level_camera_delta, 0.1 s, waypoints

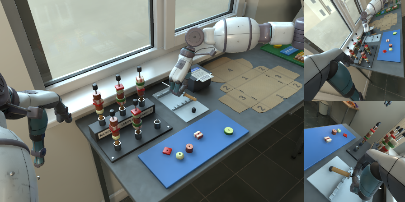R 105 711 945, 1 100 6, -68 6 -73, 0, tips 25 47 133, 30 64 135, 9 55 79. L -256 459 445, 0 100 0, -15 0 -99, 119, tips 22 14 152, 30 -130 154, 6 -130 154. Base. Camera 1576, -2 62 78, 100 3 0

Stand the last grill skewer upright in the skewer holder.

R490490480504487522500t501507497i500493496m500500500 L499501501500499500500 B500500500
